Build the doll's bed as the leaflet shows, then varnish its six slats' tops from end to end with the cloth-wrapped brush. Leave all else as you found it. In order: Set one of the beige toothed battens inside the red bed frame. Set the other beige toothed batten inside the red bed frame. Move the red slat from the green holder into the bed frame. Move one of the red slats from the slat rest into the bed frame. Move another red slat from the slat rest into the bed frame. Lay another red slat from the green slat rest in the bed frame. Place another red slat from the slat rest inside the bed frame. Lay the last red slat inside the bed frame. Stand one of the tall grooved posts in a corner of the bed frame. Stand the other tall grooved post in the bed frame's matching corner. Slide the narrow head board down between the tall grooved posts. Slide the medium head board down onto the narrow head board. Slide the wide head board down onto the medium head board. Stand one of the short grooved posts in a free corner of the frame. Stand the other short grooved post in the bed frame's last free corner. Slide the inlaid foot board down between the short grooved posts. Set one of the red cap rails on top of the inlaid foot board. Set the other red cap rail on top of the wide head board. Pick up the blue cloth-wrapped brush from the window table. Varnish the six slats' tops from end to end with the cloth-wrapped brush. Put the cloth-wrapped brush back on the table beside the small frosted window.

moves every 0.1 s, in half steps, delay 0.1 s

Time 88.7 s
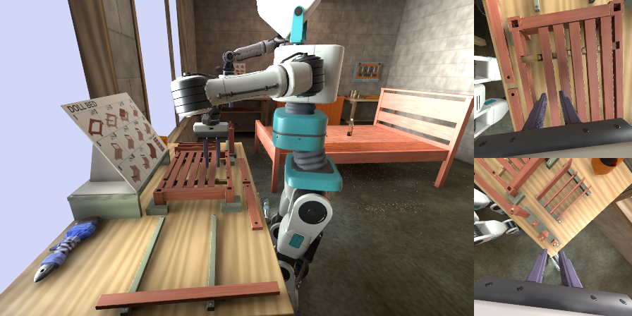C521 R489543582500600500433500575030e561459596 L478586459500600499400500491032e477510385

L501466479500492500500
L502474449500482500500
L503488418500472500500
L505496395500464500500
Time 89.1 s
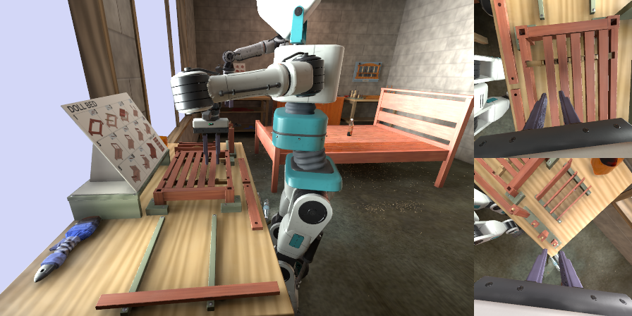C521 R489543583500600500433500575030e561459596 L478581453500600499401500485031e479507379

L507500385500458500500
L506502382500458500500
L503502384500458500500e596482408
L501500383498458499500e600480420
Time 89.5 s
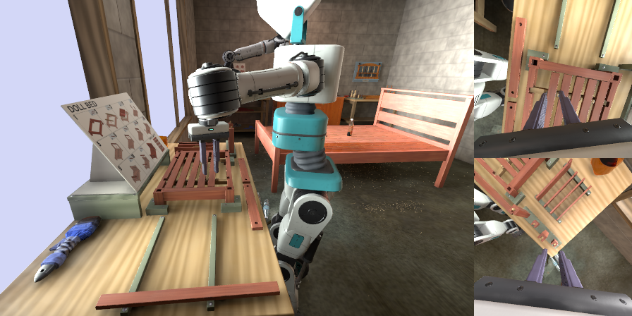C521 R489543582500600500433500575030e562459596 L479580429500600500410500456031e495506356

L500500380498458499500e604478432
L506502381498458499500
L512500383500458500500
L512500383500458500500
